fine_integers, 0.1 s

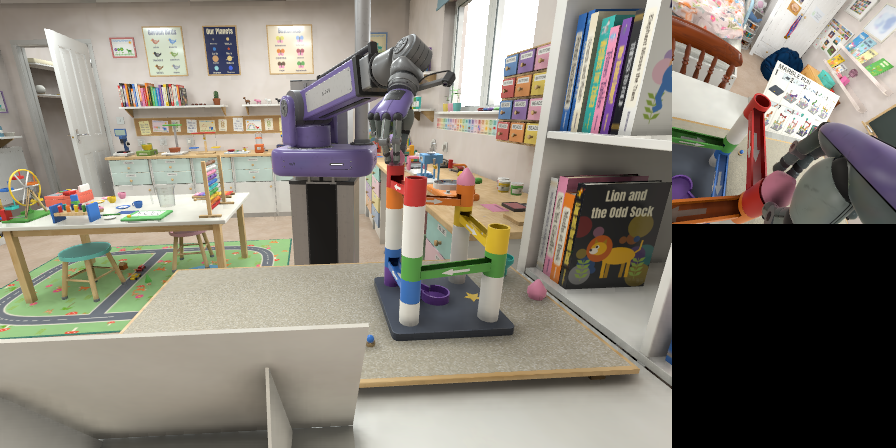R 527 306 330, 2 -1 -100, 94 -34 2, 30, tips 15 25 122, 24 69 123, 6 70 123, -8 28 64, -16 31 56. Base. Camera 1247 318 415, -94 -18 -30, -18 98 -2
52682,30553,33031,25580,17962,157,2968,1519,2474,12208,2411,6915,12318,616,6970,12277,-770,2843,6437,-1648,3080,5597,0,0,0

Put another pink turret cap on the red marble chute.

52674,30532,32347,25581,17960,150,1468,1623,3509,11980,2364,6332,12224,616,6570,12177,-786,2857,6271,-1603,3078,5673,-10,16,0
